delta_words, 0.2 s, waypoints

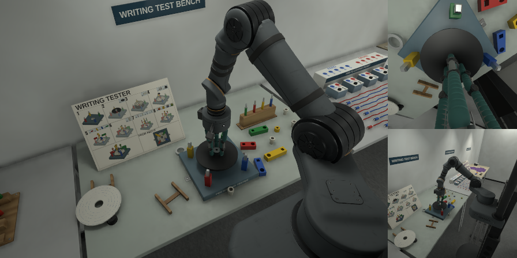R 44 683 638, 0 100 0, 91 0 42, 29. Base. Camera 786, -4 66 75, 100 7 0

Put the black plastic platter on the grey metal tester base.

R right 1 down 9 near 1 tipaway 0 close 9 B500499500
